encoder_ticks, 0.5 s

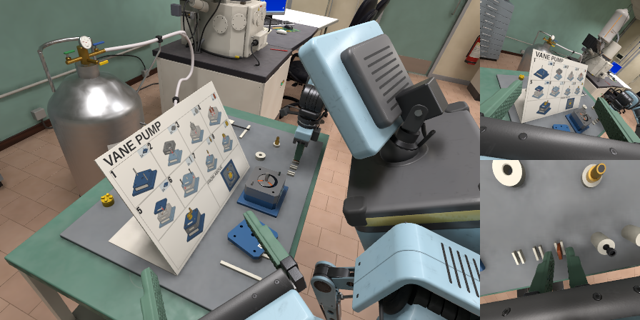R joints 140 55 -87 136 -73 94 83, 362 -210 49, 1 0 -100, -1 -100 0, 20. L joints 46 70 53 115 -59 78 10, 389 417 331, 71 -68 -16, -62 -72 32, 110. Torso joints 281. Base. Camera 312 562 588, 25 -74 -62, -92 -38 9
3643,2676,1059,3601,1218,3123,2991,20,2573,2842,2656,3352,1372,2932,2157,110,281,0,0,2048

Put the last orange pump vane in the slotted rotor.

3640,2676,1057,3602,1214,3121,2992,0,2573,2842,2656,3352,1372,2932,2157,110,281,0,0,2048
